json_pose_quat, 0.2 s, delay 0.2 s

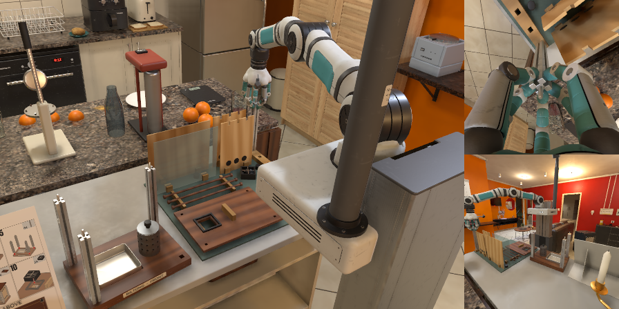R 771 -225 240, 0 0 -100, 100 1 0, 18, tips 0 -20 146, 18 -6 146, 8 14 144, -8 14 145, -16 -3 146. Base. Camera -428 679 935, 70 -47 -53, -53 -84 5
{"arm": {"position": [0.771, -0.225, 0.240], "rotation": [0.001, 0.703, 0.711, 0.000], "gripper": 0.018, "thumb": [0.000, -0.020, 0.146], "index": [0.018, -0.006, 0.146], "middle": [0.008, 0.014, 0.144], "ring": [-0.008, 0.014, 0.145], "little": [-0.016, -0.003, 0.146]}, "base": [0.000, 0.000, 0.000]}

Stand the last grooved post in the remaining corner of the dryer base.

{"arm": {"position": [0.765, -0.225, 0.268], "rotation": [0.001, 0.703, 0.711, 0.001], "gripper": 0.003, "thumb": [0.000, 0.003, 0.132], "index": [-0.010, 0.003, 0.126], "middle": [0.004, -0.007, 0.132], "ring": [-0.004, -0.011, 0.130], "little": [0.014, -0.002, 0.125]}}
